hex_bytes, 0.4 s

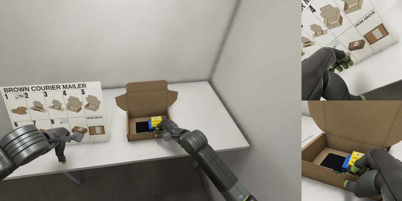R 32 609 370, -52 85 11, -9 -18 98, 3, tips 15 38 125, 21 55 126, 4 57 125, -13 55 122, -28 59 109. L -319 512 241, -9 99 -11, 28 -8 -96, 70, tips 15 -5 124, 21 -89 125, 4 -90 125, -12 -90 121, -28 -92 108. Base. Head -7 46. Camera 661, 0 72 70, 100 0 0

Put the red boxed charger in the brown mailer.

7E778C7DB800800800FFF8148C47AE7F678A7D18067D37EB80A7D17F37FD79D801800800800800800800465800800800800800800800800800800800800800800800800800800800800
